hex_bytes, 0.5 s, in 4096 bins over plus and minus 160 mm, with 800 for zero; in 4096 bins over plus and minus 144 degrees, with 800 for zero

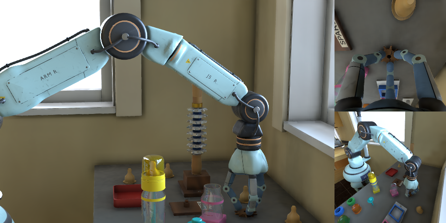R 198 458 1229, 0 100 0, 92 0 -39, 24, tips 0 -21 146, 16 9 146, -18 10 146. Camera 1261, 0 18 98, 100 0 0

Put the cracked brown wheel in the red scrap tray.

7EE7A53FC8027FF7F4F09800800800800800800800800800
